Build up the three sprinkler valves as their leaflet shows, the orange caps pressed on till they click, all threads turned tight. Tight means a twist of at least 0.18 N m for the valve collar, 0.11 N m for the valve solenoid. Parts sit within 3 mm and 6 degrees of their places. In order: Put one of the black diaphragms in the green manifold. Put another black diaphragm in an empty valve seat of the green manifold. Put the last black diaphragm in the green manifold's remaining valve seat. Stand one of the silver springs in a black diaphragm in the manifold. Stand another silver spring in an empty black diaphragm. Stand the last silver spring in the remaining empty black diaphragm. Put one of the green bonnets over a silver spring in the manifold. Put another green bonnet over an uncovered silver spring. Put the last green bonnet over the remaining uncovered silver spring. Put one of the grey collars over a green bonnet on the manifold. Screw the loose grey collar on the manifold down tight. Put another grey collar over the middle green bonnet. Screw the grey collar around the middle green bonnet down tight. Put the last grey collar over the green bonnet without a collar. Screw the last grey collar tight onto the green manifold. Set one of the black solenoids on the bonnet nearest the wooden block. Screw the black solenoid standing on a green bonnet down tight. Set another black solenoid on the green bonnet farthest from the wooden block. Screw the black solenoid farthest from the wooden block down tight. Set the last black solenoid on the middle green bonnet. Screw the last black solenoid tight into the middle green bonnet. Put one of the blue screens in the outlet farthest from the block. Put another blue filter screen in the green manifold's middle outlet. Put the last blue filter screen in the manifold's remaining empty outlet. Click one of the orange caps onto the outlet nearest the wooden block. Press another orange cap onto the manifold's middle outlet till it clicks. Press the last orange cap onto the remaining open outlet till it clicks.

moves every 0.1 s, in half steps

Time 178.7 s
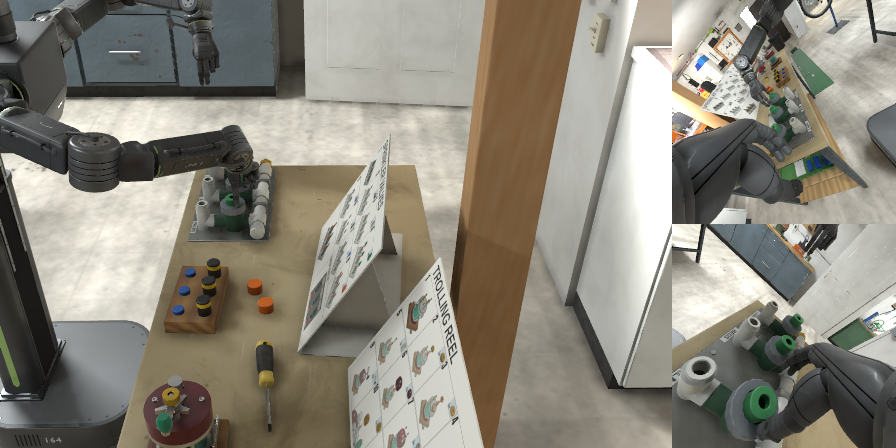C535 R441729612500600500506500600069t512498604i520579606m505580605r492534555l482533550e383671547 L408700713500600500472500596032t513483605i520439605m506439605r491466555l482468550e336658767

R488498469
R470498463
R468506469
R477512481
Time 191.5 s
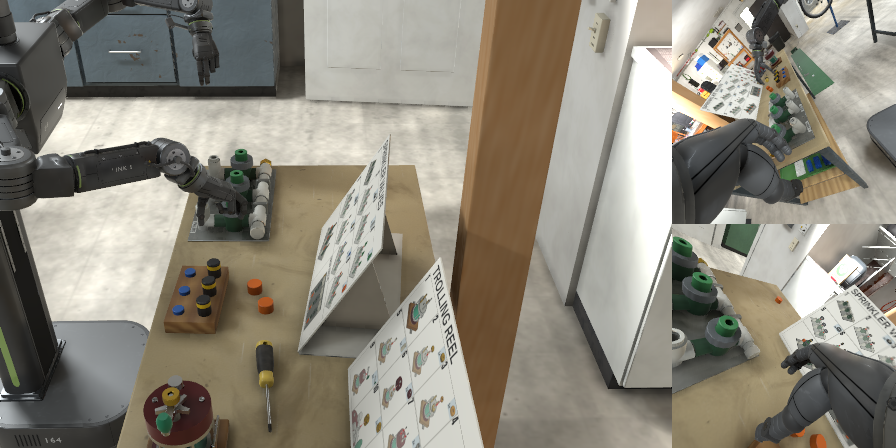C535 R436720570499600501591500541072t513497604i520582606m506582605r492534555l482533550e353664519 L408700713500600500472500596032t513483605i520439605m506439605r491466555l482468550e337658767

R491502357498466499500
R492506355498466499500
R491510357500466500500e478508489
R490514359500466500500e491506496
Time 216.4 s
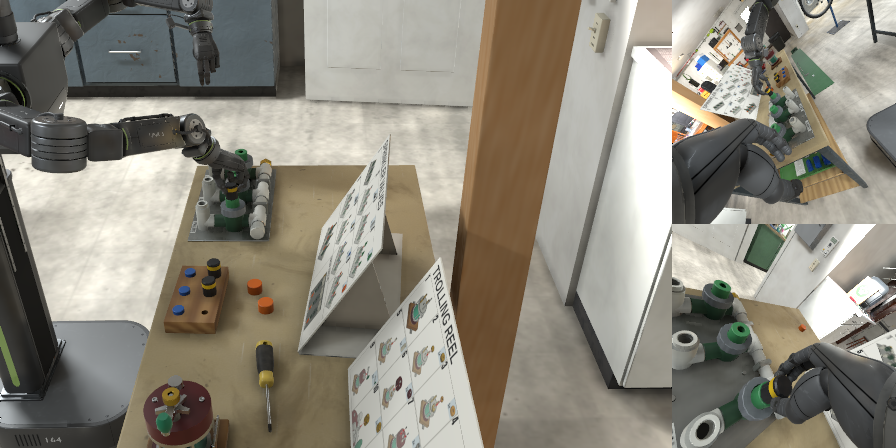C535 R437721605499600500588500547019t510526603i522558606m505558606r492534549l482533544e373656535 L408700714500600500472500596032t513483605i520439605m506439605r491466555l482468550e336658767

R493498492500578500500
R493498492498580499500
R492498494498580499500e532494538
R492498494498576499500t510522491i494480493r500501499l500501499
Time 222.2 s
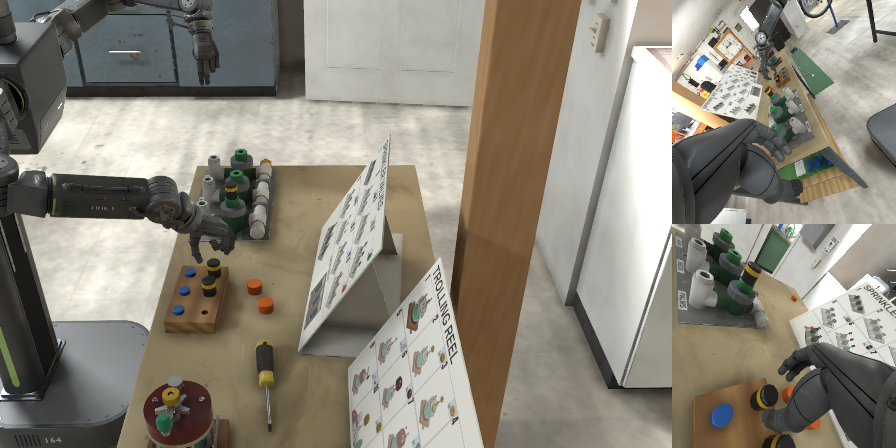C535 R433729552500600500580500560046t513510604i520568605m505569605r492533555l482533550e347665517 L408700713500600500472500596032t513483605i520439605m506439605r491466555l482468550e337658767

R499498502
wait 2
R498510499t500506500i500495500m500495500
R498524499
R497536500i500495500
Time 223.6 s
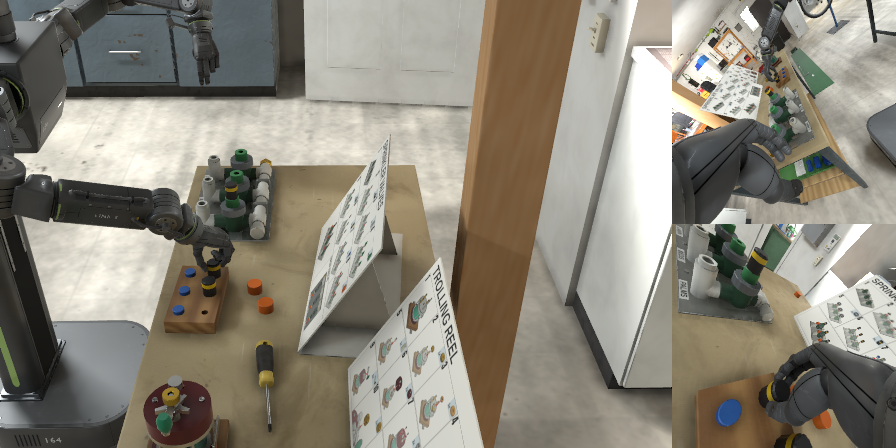C535 R433735552500600500580500560024t513519604i520556606m505556605r492533555l482533550e349666517 L408700713500600500472500596032t513483605i520439605m506439605r491466555l482468550e337658767

Rt500504499i499497499m500499499
Rt501511498i499493499m500497499r500501498l501500499
Rt501514497i499492498m500496498r500500497l501500498
R497496500
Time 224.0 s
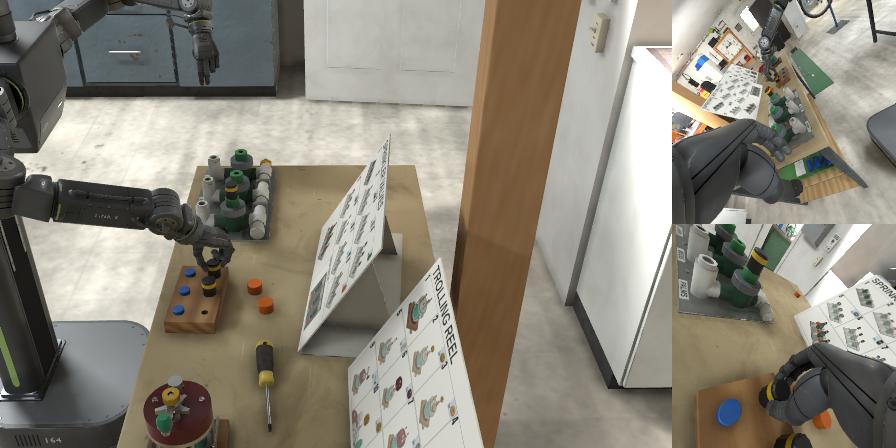C535 R433735552500600500580500560022t513521604i520555605m506556605r492534553l482533548e349666517 L408700713500600500472500596032t513483605i520439605m506439605r491466555l482468550e337658767

R497486500500498500500t501513497i499492498m499494498r500500498l500500498
R499468502500494500500r500500498l500500498
R498438509500490500500t501514497r500500498
R499412519500486500500t501514496i499492498r500500498l501500498
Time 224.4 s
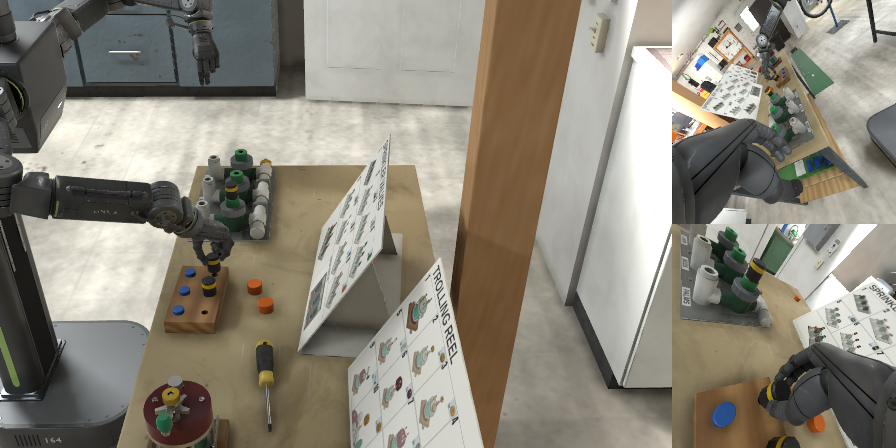C535 R433730553500600500578500562021t513521604i520555606m505555605r492533551l482533546e348666517 L408700713500600500472500596032t513483605i520439605m506439605r491466555l482468550e337658767

R500396544500482500500r500500498
R501394570500480500500t502515496i499491498m500494498r500500498l500500498
R502404596500478500500t502517495i499490497m500493497r500501498e536466519
R502420613500478500500i499489497m500492497l500501499e544462525
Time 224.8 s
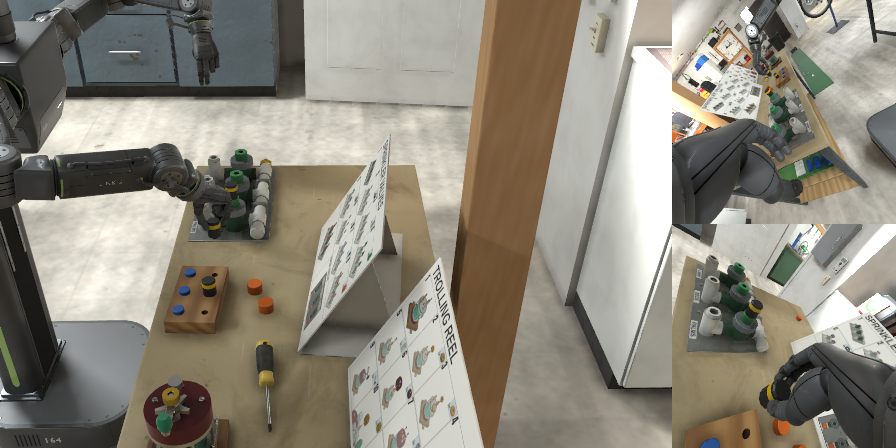C535 R434714564500600500571500571021t512521604i520555606m505555605r492534549l482533544e350662518 L408700713500600500472500596032t513483605i520439605m506439605r491466555l482468550e337658767

R502438626500478500500l500501499
R501452634502478501500r499501499
R501464637502478501500
R502472640502478501500e573474553
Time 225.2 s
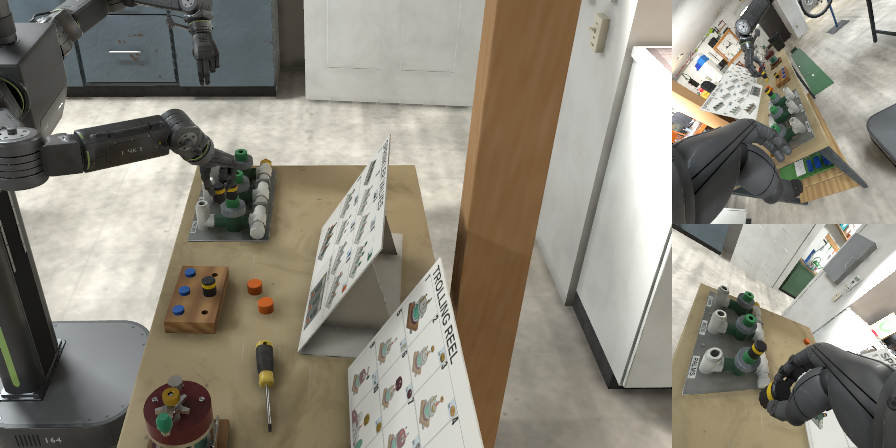C535 R435706585500600500562500579021t512521604i520555606m505555605r491535548l482534543e359656524 L408700713500600500472500596032t513483605i520439605m506439605r491466555l482468550e337658767

R502480640501478498500e573476559
R502486643501476498500e575476567
R500494642501476498500e576480576
R502498643500478500500
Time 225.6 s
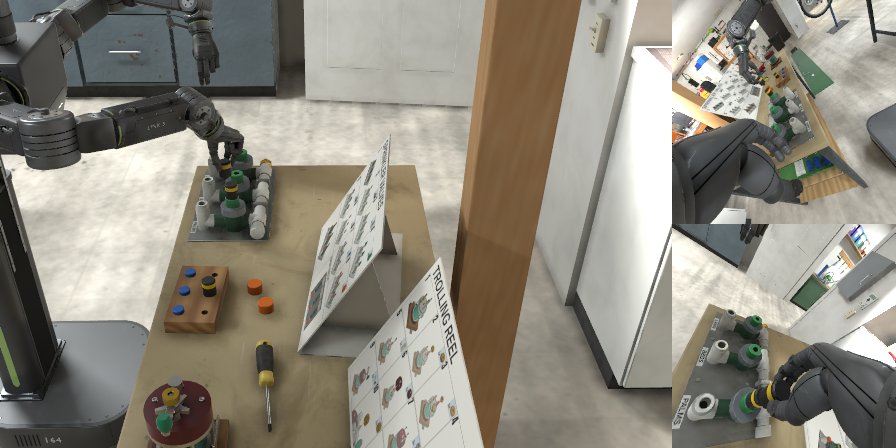C535 R435704608500600500551500586021t512521604i520555606m505555605r491535548l482534543e371652534 L408700713500600500472500596032t513483605i520439605m506439605r491466555l482468550e337658767

R502502643501478498500
R502506643501478498500
R502512640503478500500e567506598
R502518640503478500500e562508605
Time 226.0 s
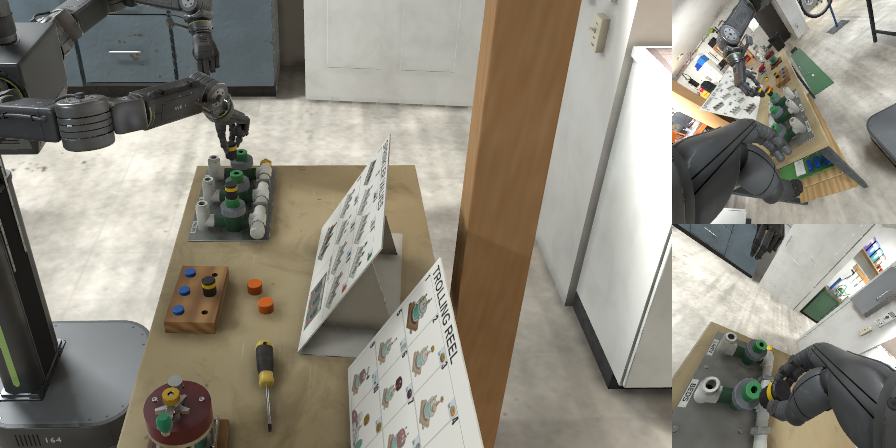C535 R436706630499600500540501592021t512521604i520555606m505555605r491535548l482534543e382652548 L408700713500600500472500596032t513483605i520439605m506439605r491466555l482468550e337658767

R502522640501478498500e557514611
R501528637501478498500e552524615
R501534630501478498500e543530614
R501540617501480498500
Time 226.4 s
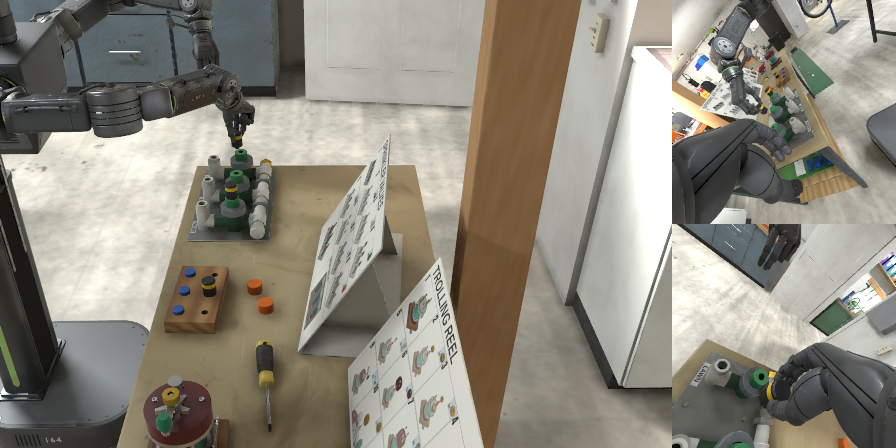C535 R437711652499600499529501596021t512521604i520555606m505555605r491535548l482534543e391654566 L408700713500600500472500596032t513483605i520439605m506439605r491466555l482468550e336658767

R501540587501484498500
R500536554501490498500
R498524526
R498512509
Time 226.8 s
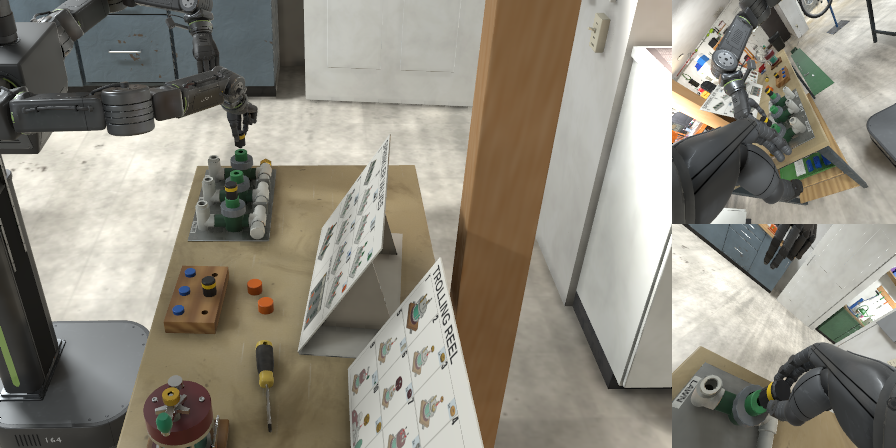C535 R437716662499600500523501597021t512521604i520555606m505555605r491535548l482534543e394659577 L408700713500600500472500596032t513483605i520439605m506439605r491466555l482468550e336658767

hold
hold
Rt503518495i498489496m500493498r500501499l500501499
hold
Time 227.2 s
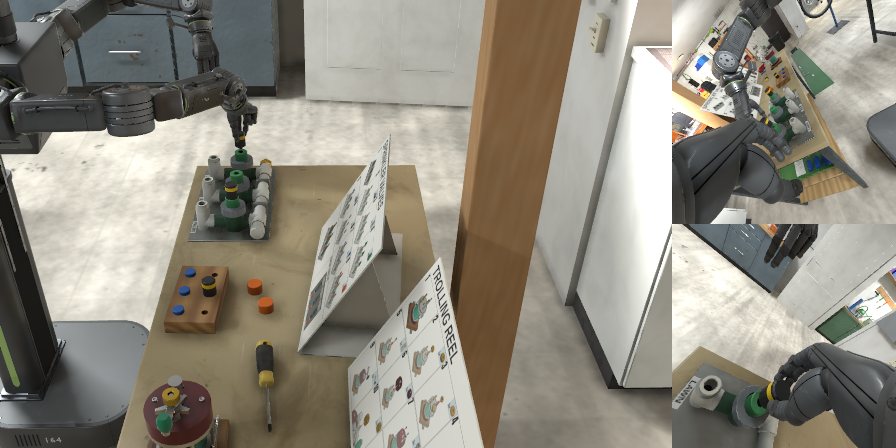C535 R437716662500600500523500597021t513521604i520554606m505555605r491535547l482535543e394659577 L408700713500600500472500596032t513483605i520439605m506439605r491466555l482468550e336658767

hold
hold
R498498496
R498498493
hold
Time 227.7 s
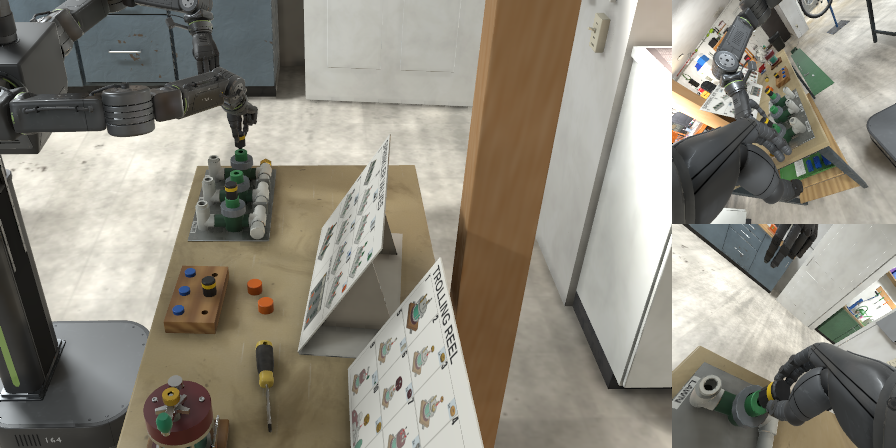C535 R437716662500600500523500597021t513521604i520554605m505555605r491536547l482535543e394660577 L408700713500600500472500596032t513483605i520439605m506439605r491466555l482468550e336658767

hold
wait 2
R498498499
R500500500
R500504500
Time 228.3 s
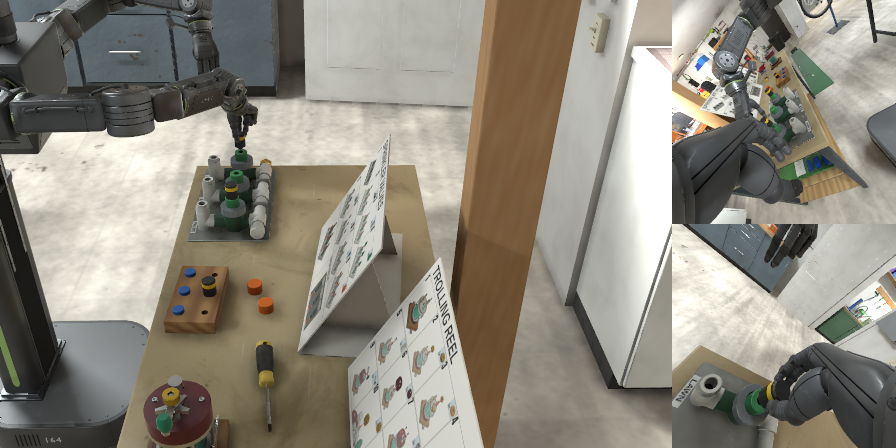C535 R437716662500600500523500597021t513521604i520554605m505555605r491536547l482535543e394660577 L408700713500600500472500596032t513483605i520439605m506439605r491466555l482468550e336658767

R498508499
R498512499
R497514498
R497514498500504500500
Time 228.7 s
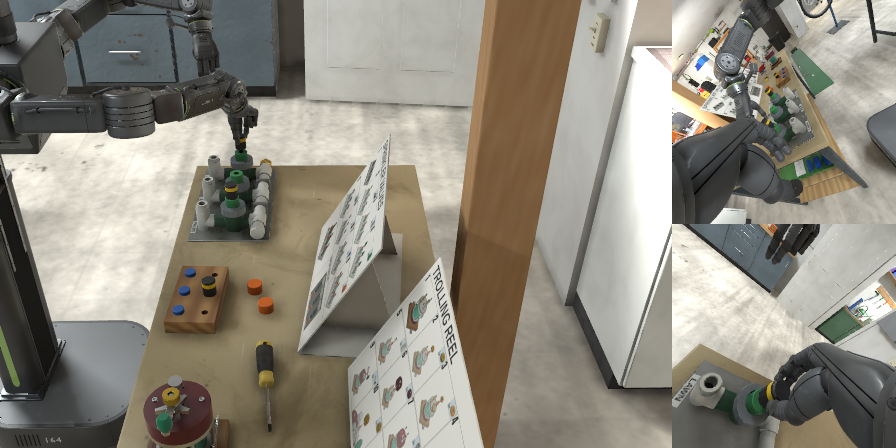C535 R437718662500600500523500597021t513521604i520554605m505555605r491536547l482535543e394661577 L408700713500600500472500596032t513483605i520439605m506439605r491466555l482468550e336658767

R498510499500536500500
R498504499500570500500e491422516
R498502499500598500500e487404528
R498502496501610498500e491430533
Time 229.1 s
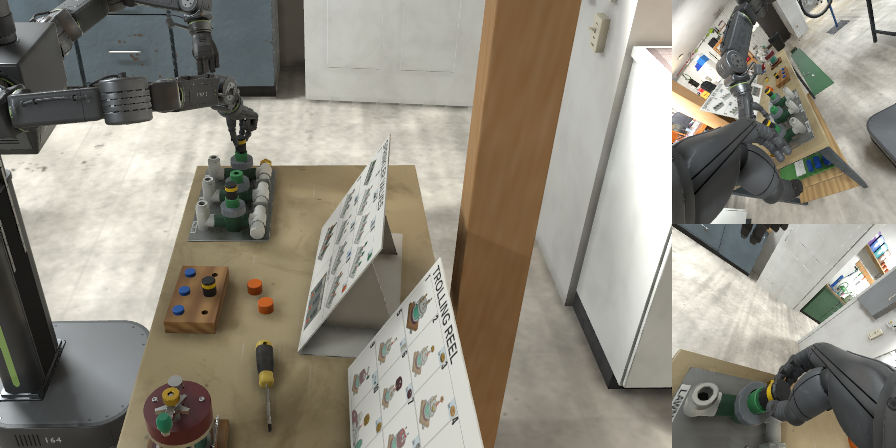C535 R437719662499600499550501586021t513521604i520554605m505554605r491536547l482535543e393652579 L408700713501600500472500596032t513483605i520439605m506439605r491466555l482468550e336658767

R498502496501616498500e499480529
R501500496501626498500
R501500496502630497500
R500500497501600496500
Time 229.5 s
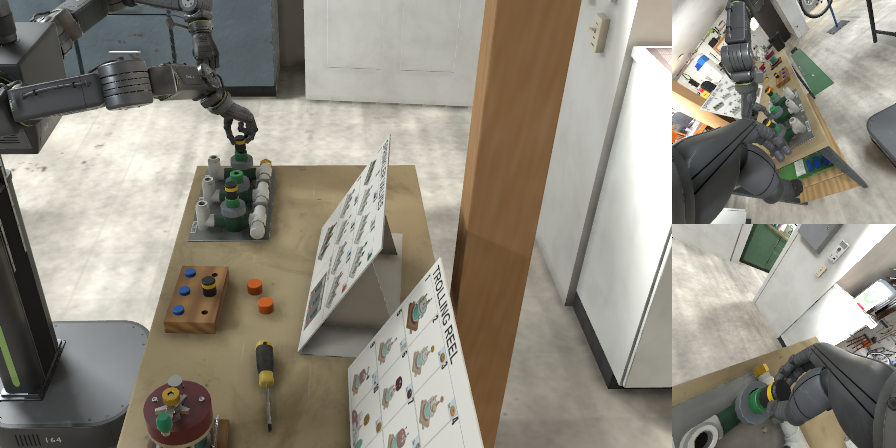C535 R437719661498600500593502537021t513521604i520554605m505554605r491536547l482535543e393649585 L408700713500600500472500596032t513483605i520439605m506439605r491466555l482468550e337658767

R500500497501560496500
hold
R500500497
hold
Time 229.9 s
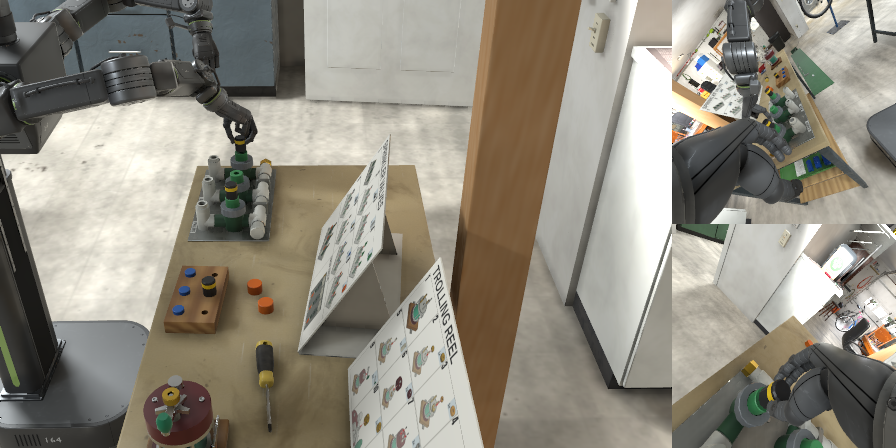C535 R437719661500600501599500512021t512521604i520554605m505554605r491536547l482535543e393649589 L408700713500600500472500596032t513483605i520439605m506439605r491466555l482468550e337658767

hold
R497500498500498500500t502514496i498492497m500495498
R497498498500496500500t500505499i499497499m500498499
Rt500499500i500501500m500501500
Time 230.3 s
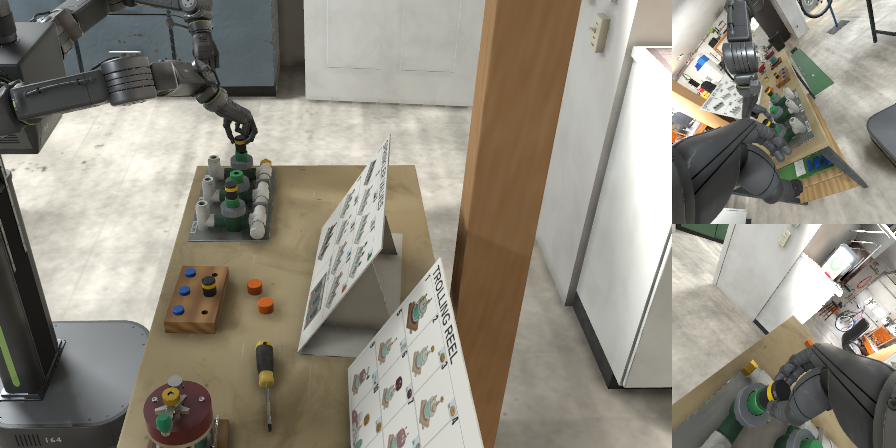C535 R437719662500600500599500513022t512521604i519555605m505555605r491536547l482535543e393649589 L408700713500600500472500596032t513483605i520439605m506439605r491466555l482468550e337658767

R500498497500496500500t500499500m500501500
Rt500498500i500501500m500502500
R498498499500492500500t500498500i500502500m500502500
R497500498500456500500t500495500i500507500m500506500r500499501l500499501
